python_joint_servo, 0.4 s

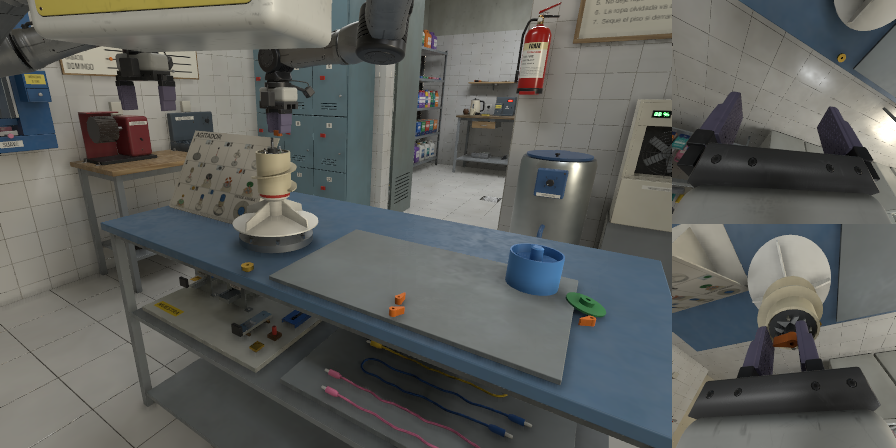R joints 74 -7 -89 63 75 -86 92, 529 140 312, 0 1 -100, -37 -93 0, 30. L joints 1 64 -4 144 72 -109 52, 289 344 375, 0 0 -100, 0 -100 0, 94. Torso joints 507. Base. Camera -438 -314 404, 90 27 -33, 29 -96 1
right.servo_j([1.297, -0.124, -1.549, 1.102, 1.309, -1.494, 1.614])
right.gripper.move(0.030)
left.servo_j([0.019, 1.121, -0.069, 2.511, 1.259, -1.903, 0.908])
left.gripper.move(0.094)
torso.move(0.507)
base.move(0.000, 0.000, 0.000)

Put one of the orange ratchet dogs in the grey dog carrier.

right.servo_j([1.269, -0.142, -1.560, 1.056, 1.287, -1.465, 1.588])
right.gripper.move(0.027)
left.servo_j([0.019, 1.121, -0.068, 2.510, 1.259, -1.903, 0.907])
